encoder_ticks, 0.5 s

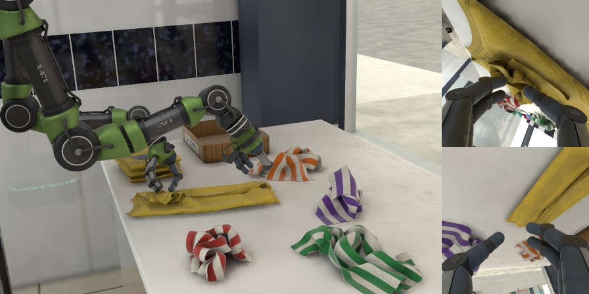R joints -2 7 99 -16 -70 -109, 616 -175 131, 32 38 -87, -55 82 16, 30, tips 0 -24 145, 12 23 146, -12 23 146. L joints -8 -12 100 30 -55 -148, 409 23 44, -14 -76 -64, 91 15 -38, 23, tips 0 20 144, 12 -20 146, -12 -21 146. Torso joints 721. Base. Camera 135 -1486 644, 27 91 -30, 95 -30 -5
2021,2133,3174,1866,1255,813,30,0,-24,145,12,23,146,-12,23,146,1959,1907,3181,2391,1424,366,23,0,20,144,12,-20,146,-12,-21,146,721,0,0,2048

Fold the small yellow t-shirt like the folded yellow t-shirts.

2021,2133,3174,1866,1255,813,30,0,-24,145,12,23,146,-12,23,146,2013,1911,3195,2412,1381,322,30,0,24,145,12,-23,146,-12,-23,147,721,0,0,2048
